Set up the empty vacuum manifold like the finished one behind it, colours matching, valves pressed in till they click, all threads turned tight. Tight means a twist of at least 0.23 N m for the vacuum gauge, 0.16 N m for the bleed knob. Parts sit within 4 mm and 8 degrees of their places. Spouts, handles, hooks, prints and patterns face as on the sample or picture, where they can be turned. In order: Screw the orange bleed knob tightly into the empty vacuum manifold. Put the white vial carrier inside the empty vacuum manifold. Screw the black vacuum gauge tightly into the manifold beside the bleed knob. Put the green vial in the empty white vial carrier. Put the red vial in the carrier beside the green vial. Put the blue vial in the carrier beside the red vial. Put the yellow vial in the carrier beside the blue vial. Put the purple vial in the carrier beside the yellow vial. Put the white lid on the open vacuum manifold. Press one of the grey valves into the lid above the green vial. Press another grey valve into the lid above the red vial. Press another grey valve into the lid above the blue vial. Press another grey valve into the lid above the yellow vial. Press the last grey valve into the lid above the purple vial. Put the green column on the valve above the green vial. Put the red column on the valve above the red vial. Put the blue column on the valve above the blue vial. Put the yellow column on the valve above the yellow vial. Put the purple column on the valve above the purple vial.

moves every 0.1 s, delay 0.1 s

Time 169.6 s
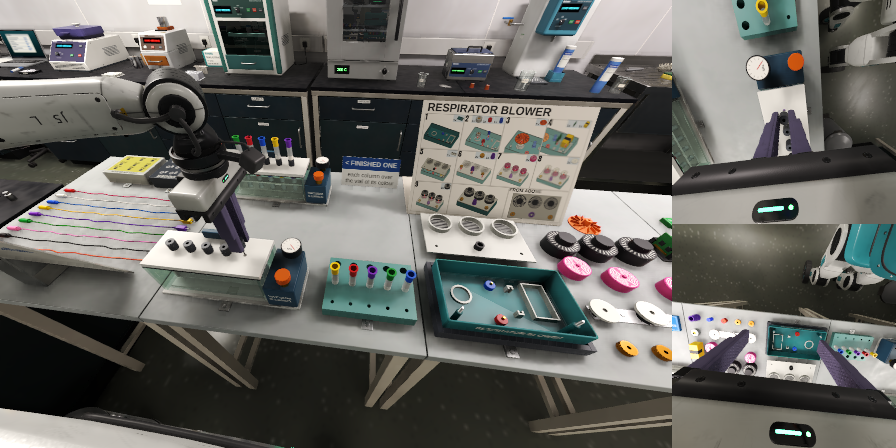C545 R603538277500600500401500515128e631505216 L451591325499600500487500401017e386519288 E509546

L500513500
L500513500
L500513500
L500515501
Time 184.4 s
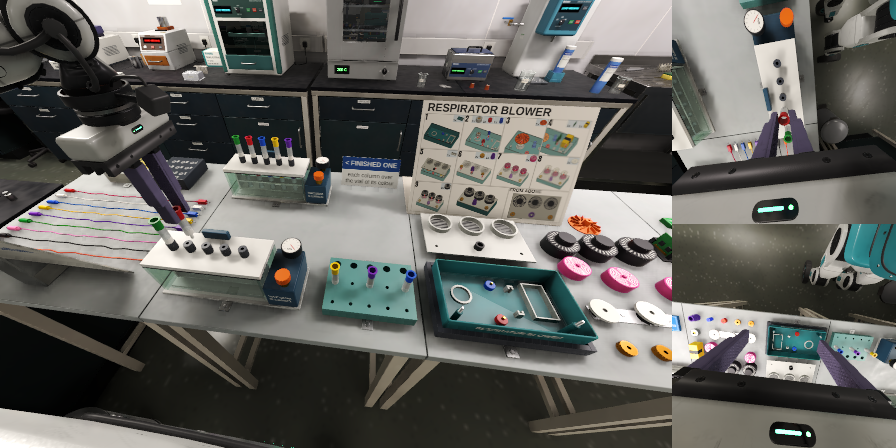C545 R603538277500600500401500515128e631505216 L425574328500600500487500401020e375522274 E509546

L498509500
hold
hold
hold
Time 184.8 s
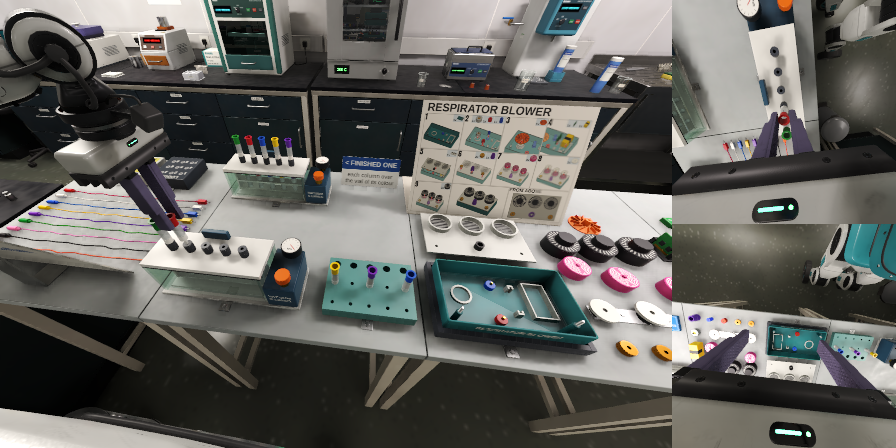C545 R603538277500600500401500515128e631505216 L422578328499600500487500401020e373524272 E509546

hold
hold
L500499501
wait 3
L500502500
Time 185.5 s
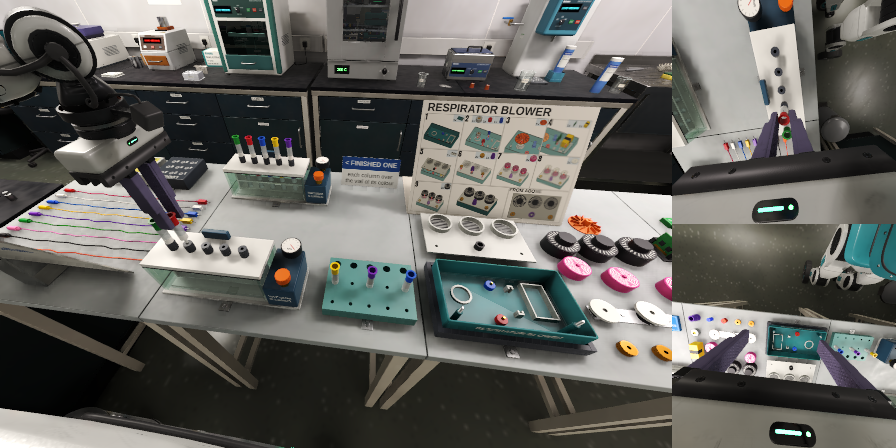C545 R603538277500600500401500515128e631505216 L422577328499600500487500401020e374524273 E509546

L500504500
L500506500
L500508500
L499512500
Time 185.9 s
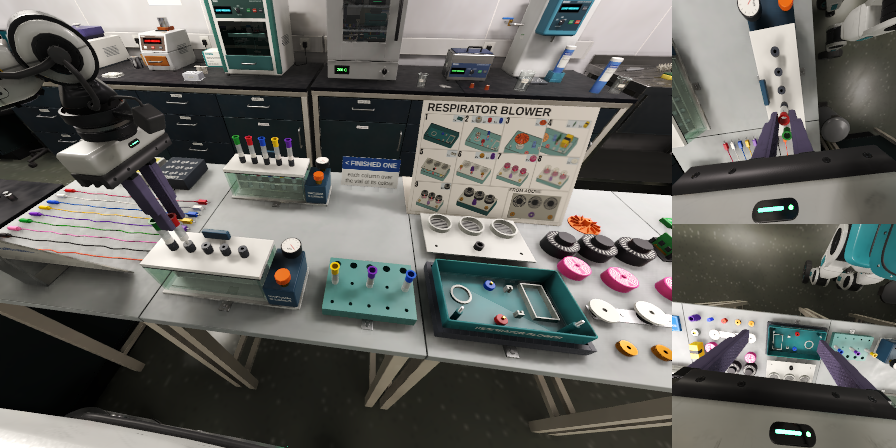C545 R603538277500600500401500515128e631505216 L422578329499600500487500401020e373524273 E509546

L499517500
L499520500
L499517500
hold
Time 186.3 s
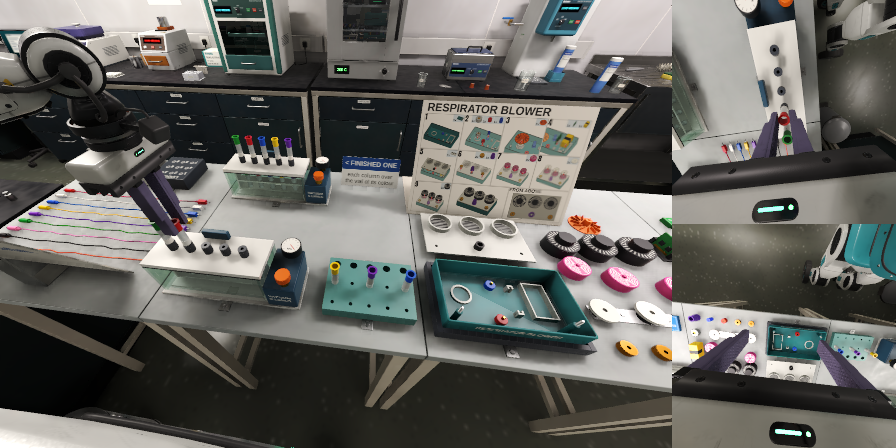C545 R603538277500600500401500515128e631505216 L422581328499600500487500401020e373525272 E509546

L499510500
hold
hold
L499506500
L499503500499500500511
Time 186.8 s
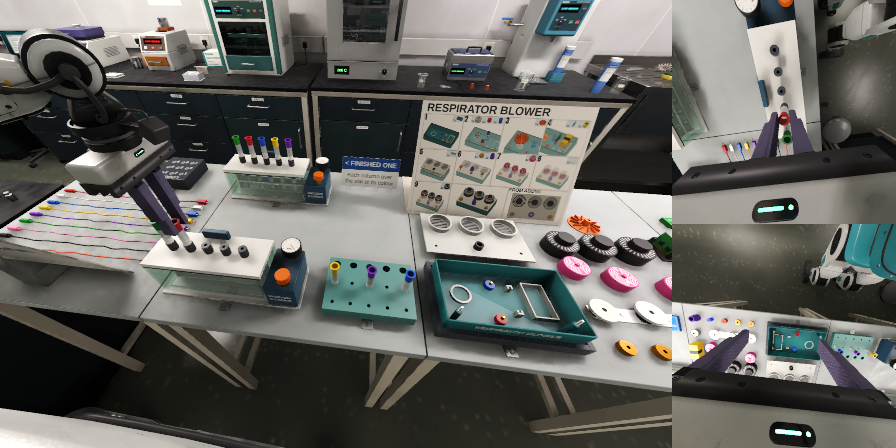C545 R603538277500600500401500515128e631505216 L422582329499600501487501401020e373525273 E509546

L500502500
L500502500500500500500
hold
hold
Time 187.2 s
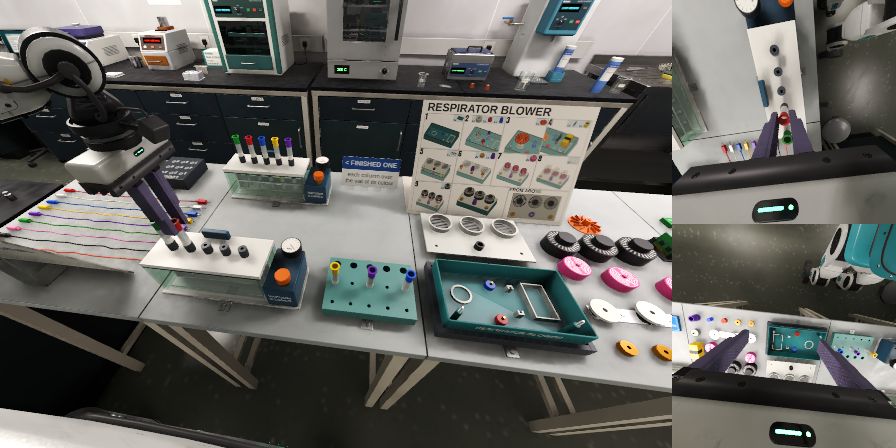C545 R603538277500600500401500515128e631505216 L422581328499600500487500401020e373525272 E509546

hold
L500499500
L500492499
L503485500500500500504
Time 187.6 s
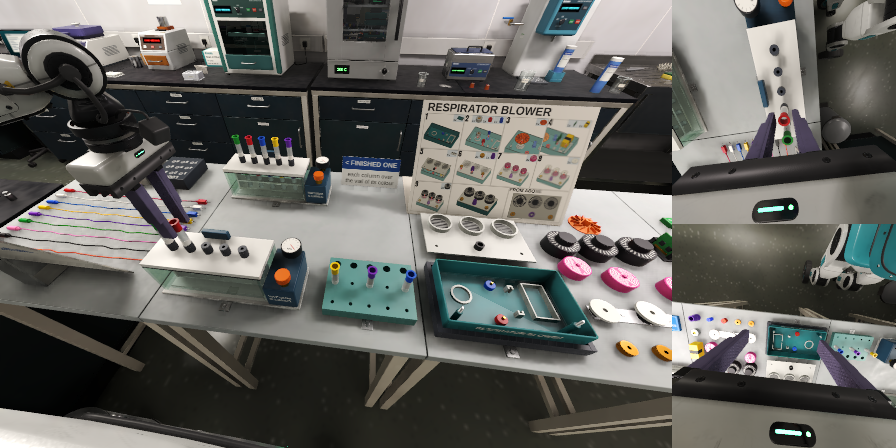C545 R603538277500600500401500515128e631505216 L422582328499600500487500401031e373525272 E509546

L517482498
L535484496
L550493495
L558503494e526487529
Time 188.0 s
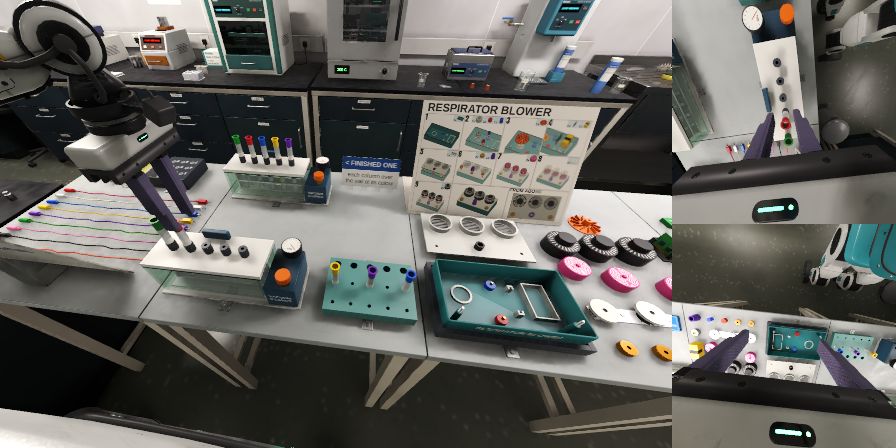C545 R603538277500600500401500515128e631505216 L429575327499600500487500401035e376522277 E509546

L561509494e531487531
L562510494e535491532
L562512493e539494531
L562513493e543495529
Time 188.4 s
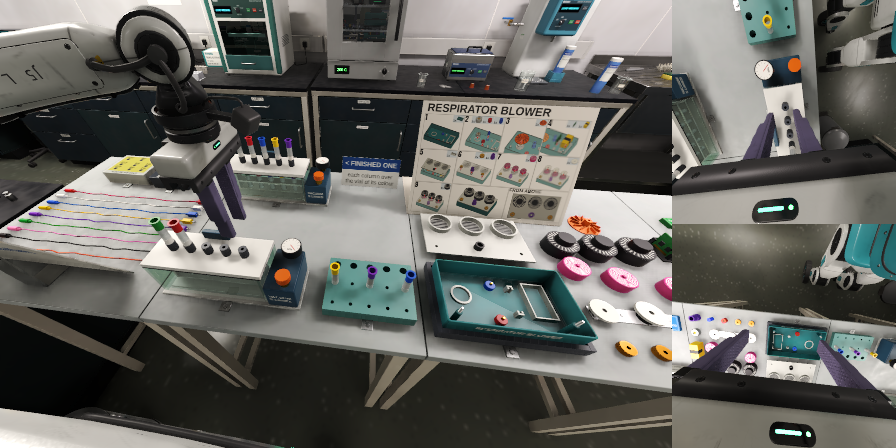C545 R603538277500600500401500515128e631505216 L456578325499600500487500401035e390517291 E509546

L561512494
L561513494
L561513494
L561513494
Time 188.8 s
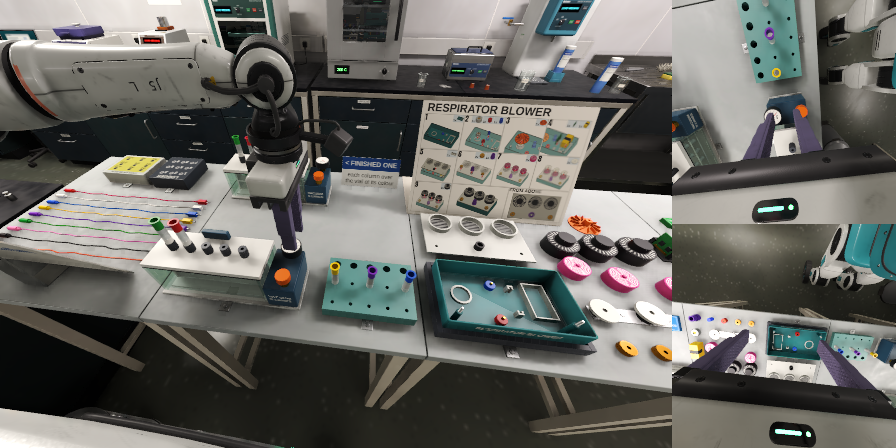C545 R603538277500600500401500515128e631505216 L483583322498600500487500401035e411516303 E509546

L561514494
L561515494e556503507
L561515495
L560515495
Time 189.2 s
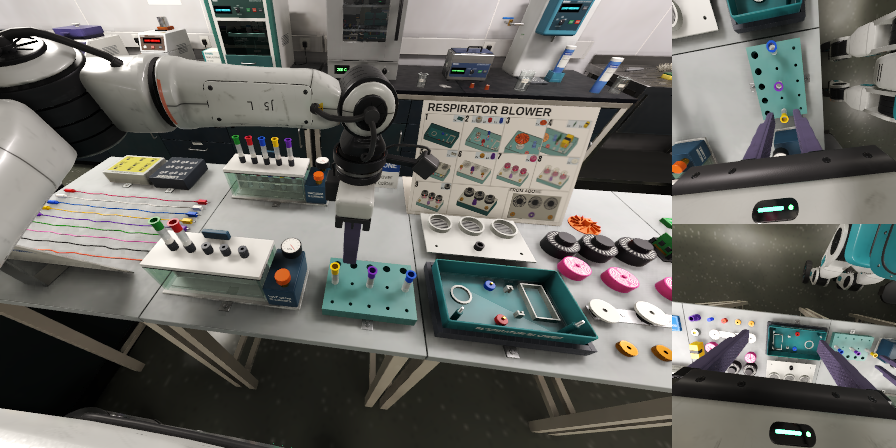C545 R603538277500600500401500515128e631505216 L510589319498600500487500401035e436517309 E509546

L556516495
L550517496
L532517498
L515514500
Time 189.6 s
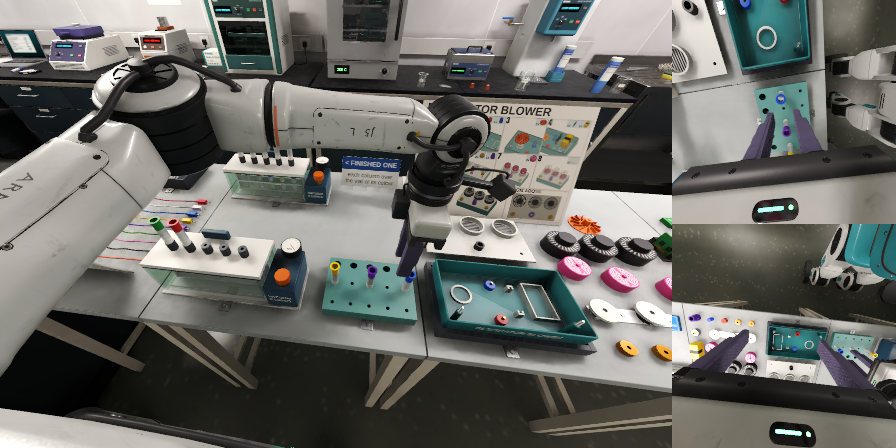C545 R603538277500600500401500515128e631505216 L534596317498600500487499401035e461522307 E509546

L504508502
L500503502
hold
hold
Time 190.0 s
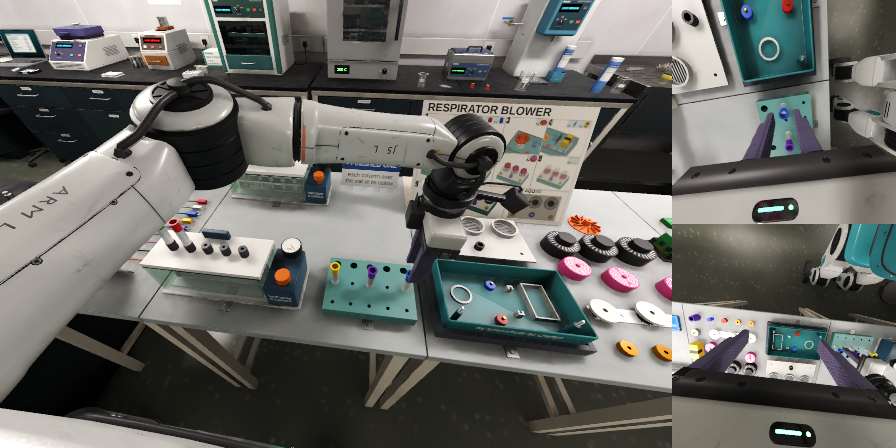C545 R603538277500600500401500515128e631505216 L538600317499600500487500401035e465525306 E509546

hold
hold
hold
L499500500
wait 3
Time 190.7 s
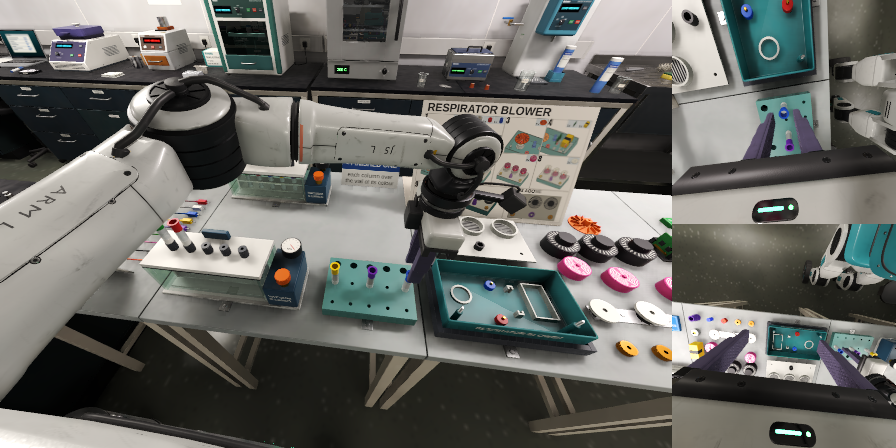C545 R603538277500600500401500515128e631505216 L538600317499600500487500401035e465525306 E509546

L500508500
L500515500
L500518500
L501516500500500500482
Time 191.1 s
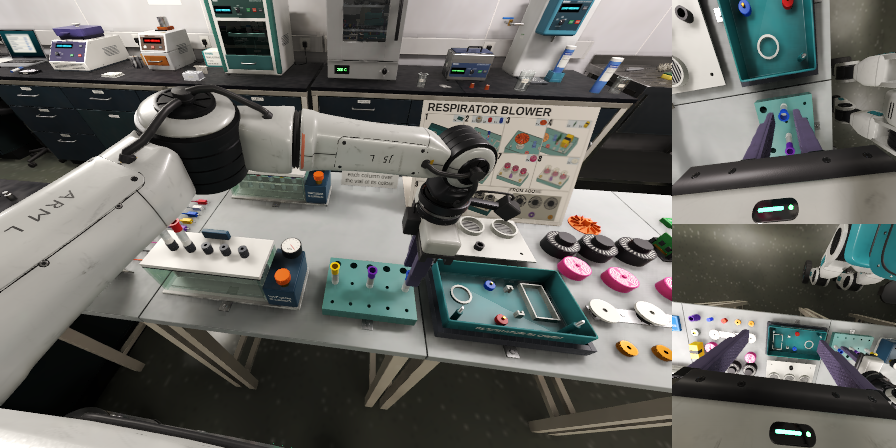C545 R603538277500600500401500515128e631505216 L538605317499600500487500401035e465526306 E509546

L501510500
L500503500
hold
L500498500
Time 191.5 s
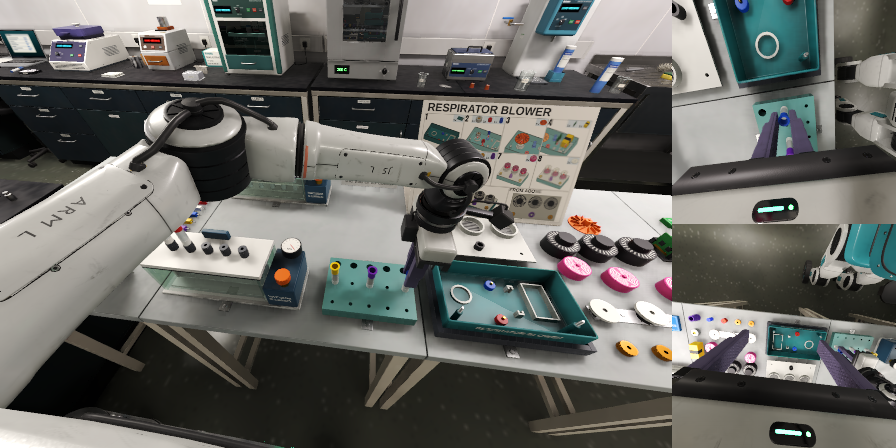C545 R603538277500600500401500515128e631505216 L538608317499600500487500401020e465529306 E509546

L500492500
L499483500500500500495
L494469501
L486457501
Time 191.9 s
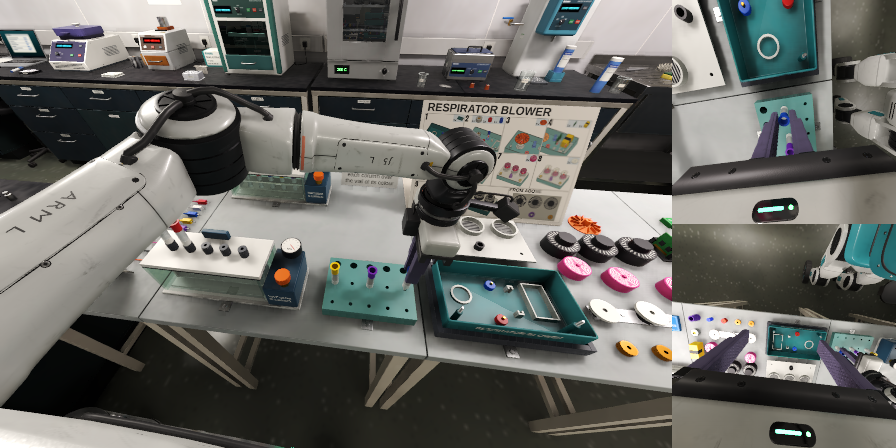C545 R603538277500600500401500515128e631505216 L538603317499600500487500401020e465527306 E509546

L471456503
L457462504
L447470505
L443477506
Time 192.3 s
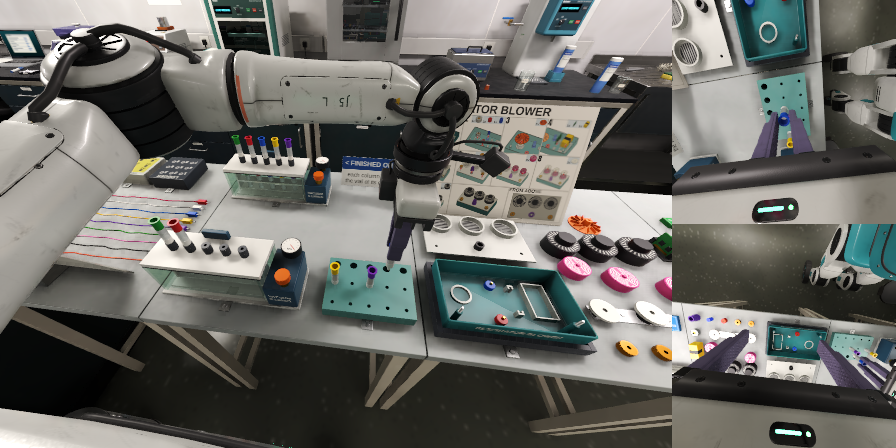C545 R603538277500600500401500515128e631505216 L523585319500600501487501401020e452517308 E509546

L441483506
L439488506e443494493
L438491506e443496489
L438493506e445499485
